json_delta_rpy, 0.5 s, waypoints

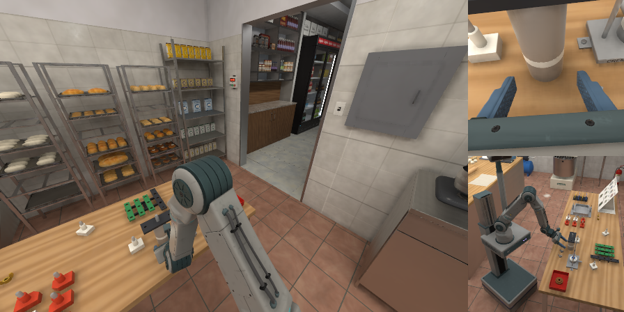R 508 293 42, 74 34 -58, 42 -91 -1, 76. Base. Camera 11 125 697, 85 -24 -47, -27 -96 0

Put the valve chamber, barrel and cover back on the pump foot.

{"arm": {"position": {"x": 44.7, "y": 22.4, "z": -15.9}}}
